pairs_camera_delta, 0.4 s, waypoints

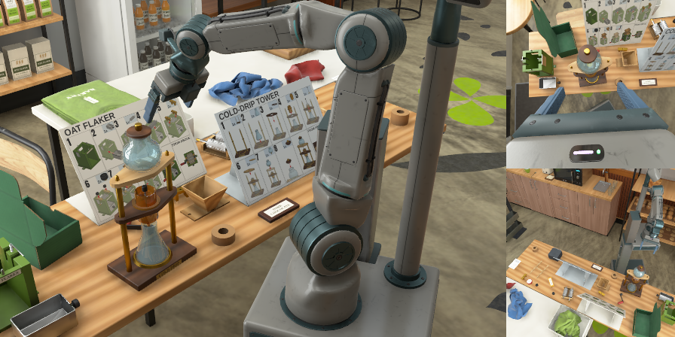R -185 -132 1396, -36 55 76, 72 -36 60, 100. Base. Camera 1119, 0 -85 -52

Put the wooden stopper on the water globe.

done
